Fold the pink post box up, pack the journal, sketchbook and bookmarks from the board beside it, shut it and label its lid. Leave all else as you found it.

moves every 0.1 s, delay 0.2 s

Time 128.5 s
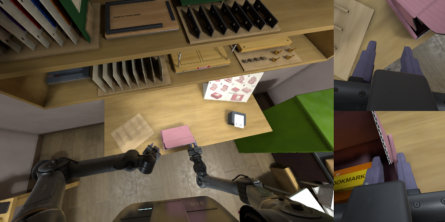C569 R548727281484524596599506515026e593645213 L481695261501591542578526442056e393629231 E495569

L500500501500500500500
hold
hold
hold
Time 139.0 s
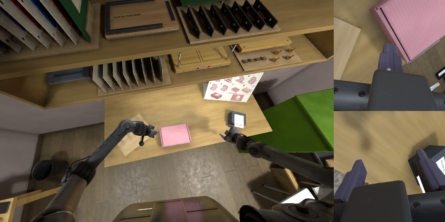C569 R619716296504581558537445575083e643595224 L480715288537593505580471448000e406637228 E495569

R552506512510496486500
R546510510506498493500
R537512508
R527511506e494510506
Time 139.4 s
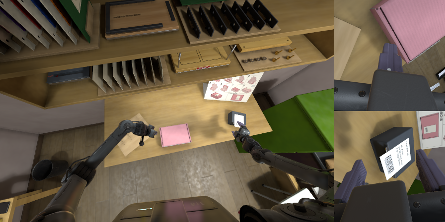C569 R643717302518568572516426566083e641601223 L480715288537593506580471448000e406638228 E495569

R517508503500500500500
R507504502
hold
R500500500
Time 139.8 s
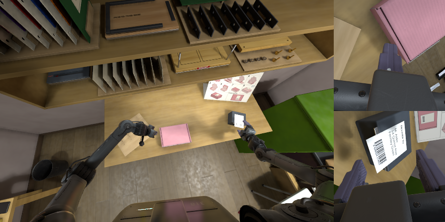C569 R653721304518567572515425565083e639605225 L480715288537593506580471448000e406638228 E495569

hold
R501502501
R501506506
R502509511
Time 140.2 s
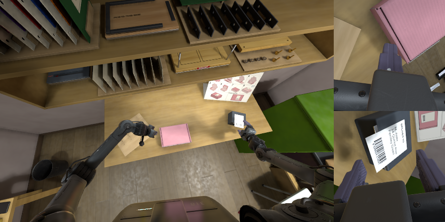C569 R653721304518567572516426565083e638605225 L480715288537593506580471448000e406638228 E495569

R502510513
R503510513
R503510513
R502509510
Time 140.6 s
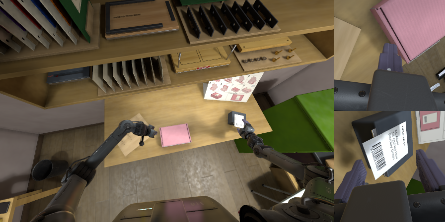C569 R654725309518567572516425565083e635611227 L480715288537593506580471448000e406638228 E495569

R501505505
L500500500
hold
R500500500500500500460
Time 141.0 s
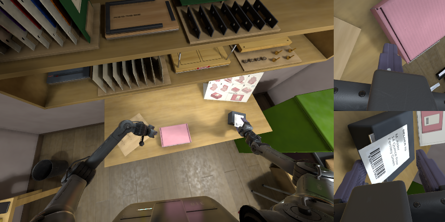C569 R655728312518567572516425565083e632614229 L480715288537593506580471448000e406638228 E495569

R500500500500500500460
R500500500500500500460
R500500500500500500460
R501498502501500500460
R502496506501500500460
